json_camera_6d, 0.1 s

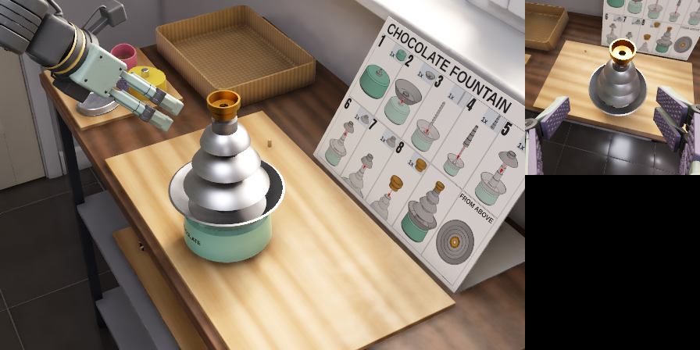R -162 -106 1069, 51 30 80, 66 46 -59, 100. Base. Camera 1767, 0 -79 -62
{"arm": {"position": [-0.162, -0.106, 1.069], "rotation": [0.547, -0.837, -0.033, 0.663, 0.457, -0.594], "gripper": 0.100}, "base": [0.000, 0.000, 0.000]}

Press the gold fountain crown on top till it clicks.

{"done": true}
